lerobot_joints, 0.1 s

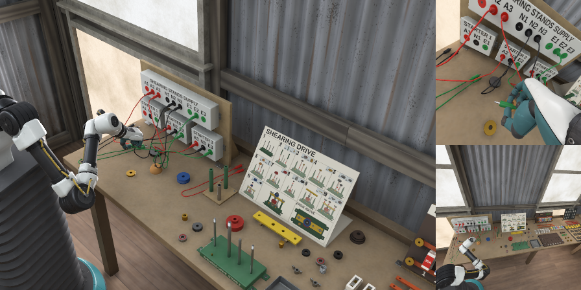R joints -8 36 134 15 -87 51, 390 -334 126, 8 12 -99, 89 -45 1, 1, tips 17 34 106, 19 56 108, 7 45 62, -10 43 56, -22 41 51. Torso joints 397. Base. Camera -831 -1340 1271, 72 36 -59, 44 -90 0
{"j1.pos": -8.3, "j2.pos": 35.8, "j3.pos": 133.9, "j4.pos": 14.6, "j5.pos": -86.6, "j6.pos": 50.8, "grip.pos": 1, "thumb_x.pos": 17.5, "thumb_y.pos": 34.3, "thumb_z.pos": 106.0, "index_x.pos": 19.1, "index_y.pos": 56.4, "index_z.pos": 107.6, "middle_x.pos": 6.7, "middle_y.pos": 44.9, "middle_z.pos": 62.5, "ring_x.pos": -9.9, "ring_y.pos": 43.3, "ring_z.pos": 55.8, "little_x.pos": -21.7, "little_y.pos": 41.5, "little_z.pos": 50.9, "t1.pos": 396.6, "forward.pos": 0.0, "left.pos": 0.0, "turn_left.pos": 0.0}

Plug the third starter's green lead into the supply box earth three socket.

{"j1.pos": -7.0, "j2.pos": 33.8, "j3.pos": 134.0, "j4.pos": 10.0, "j5.pos": -90.7, "j6.pos": 58.1, "grip.pos": 0, "thumb_x.pos": 18.6, "thumb_y.pos": 43.4, "thumb_z.pos": 101.6, "index_x.pos": 20.5, "index_y.pos": 48.4, "index_z.pos": 103.1, "middle_x.pos": 6.7, "middle_y.pos": 44.4, "middle_z.pos": 63.1, "ring_x.pos": -10.0, "ring_y.pos": 42.8, "ring_z.pos": 55.9, "little_x.pos": -20.9, "little_y.pos": 40.6, "little_z.pos": 51.8, "t1.pos": 396.6, "forward.pos": 0.2, "left.pos": 0.0, "turn_left.pos": 0.0}
